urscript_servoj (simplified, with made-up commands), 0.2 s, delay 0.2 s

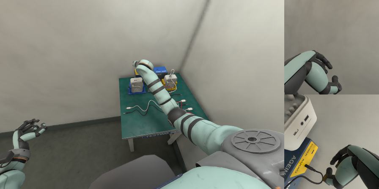R joints 42 13 -5 86 8 -68 -24, 680 -258 975, 55 -67 -50, 77 63 1, 3, tips 15 28 90, 15 51 91, 5 36 62. L joints -12 17 8 131 41 -36 81, 439 279 970, 70 -69 -19, -71 -71 -4, 12, tips 14 -22 91, 15 -56 92, 5 -36 62. Torso joints 264. Base. Head -21 45. Camera 121 -29 1386, 58 -26 -77, -36 -93 4
right: servoj([0.7372, 0.2341, -0.0804, 1.4989, 0.1456, -1.1935, -0.4132])
right: rq_move(245)
right: set_thumb([0.015, 0.028, 0.090])
right: set_index([0.015, 0.051, 0.091])
right: set_middle([0.005, 0.036, 0.062])
left: servoj([-0.2144, 0.2965, 0.1477, 2.2780, 0.7152, -0.6247, 1.4164])
left: rq_move(218)
left: set_thumb([0.014, -0.022, 0.091])
left: set_index([0.015, -0.056, 0.092])
left: set_middle([0.005, -0.036, 0.062])
set_torso([0.264])
set_base([0.000, 0.000, 0.0000])
set_head([-0.3715, 0.7806])

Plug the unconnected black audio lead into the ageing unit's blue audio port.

right: servoj([0.7392, 0.2172, -0.0777, 1.5330, 0.1467, -1.2399, -0.4065])
right: rq_move(237)
right: set_thumb([0.015, 0.026, 0.090])
right: set_index([0.015, 0.052, 0.091])
right: set_middle([0.005, 0.037, 0.062])
set_base([0.000, 0.000, 0.0002])
